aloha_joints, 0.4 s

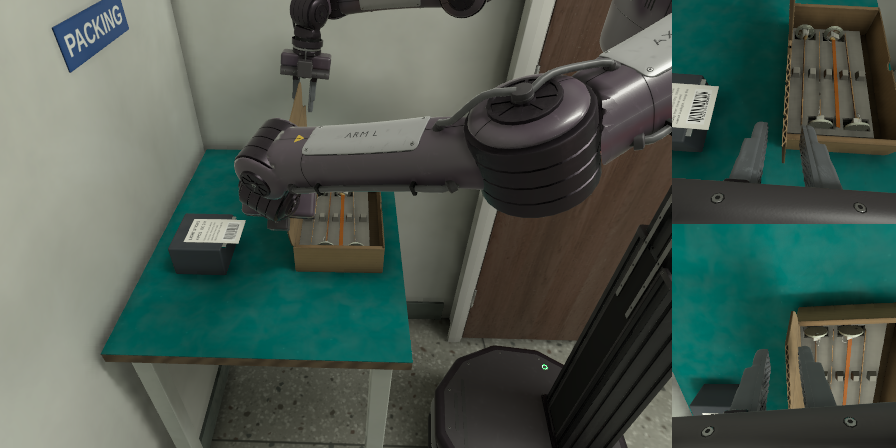R joints 57 16 -3 28 -68 -69 -42, 667 -291 229, 10 12 -99, -99 -12 -11, 24. L joints 62 28 -80 53 -49 22 27, 619 74 198, 12 -70 -70, -99 -12 -5, 27. Torso joints 931. Base. Camera 426 685 685, 13 -76 -64, -99 -16 -1
[1.083, 0.488, -1.394, 0.923, -0.855, 0.390, 0.468, 0.25, 0.998, 0.286, -0.055, 0.496, -1.187, -1.204, -0.731, 0.22, 0.931, 0.000, 0.000, 0.000]

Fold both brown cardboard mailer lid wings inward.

[1.078, 0.468, -1.398, 0.903, -0.846, 0.388, 0.465, 0.20, 1.065, 0.268, -0.073, 0.355, -1.101, -1.216, -0.818, 0.20, 0.931, 0.000, 0.000, 0.000]
